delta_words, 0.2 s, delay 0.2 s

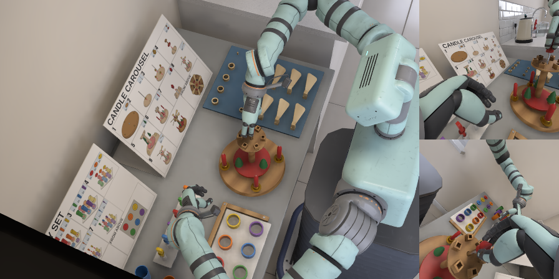R 10 1400 754, -2 100 -3, -36 -3 -93, 15, tips 13 27 104, 18 53 105, 3 55 105. L -122 1463 581, 50 79 36, 59 -1 -81, 16, tips 13 -25 105, 18 -54 105, 3 -53 105. Base. Camera 2453, -7 89 46, 100 8 0

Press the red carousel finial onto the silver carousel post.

R right 1 down 4 away 1 tipnear 1 tipleft 1 close 15t503528488i499482492m501489496 L right 0 open 1i500501500m500500500 B500500500
